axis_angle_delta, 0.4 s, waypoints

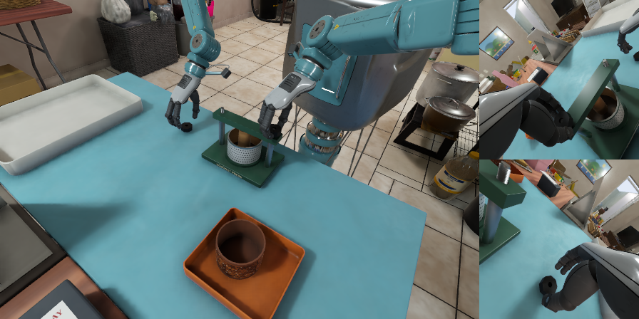R 521 -176 44, 0 0 -100, 98 21 0, 53, tips 15 13 124, 22 81 126, 4 80 126. L 423 104 148, 0 0 -100, -100 -7 0, 28, tips 17 -25 124, 20 -69 125, 4 -68 125. Base. Camera 806 447 517, -46 -56 -69, -80 59 6

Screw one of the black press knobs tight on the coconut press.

right position: 0.0 0.0 -0.1; gripper: 5.2; thumb: 0.0 0.0 0.0; index: 0.0 -0.1 0.0; middle: 0.0 0.0 0.0
left position: -0.1 -0.1 0.0; rotation: 0.01 0.00 -1.00 30.5; gripper: 1.2; thumb: 0.1 -3.2 -1.2; index: 0.0 2.3 -0.7; middle: 0.1 1.2 -0.4
base: 0.0 0.0 0.0
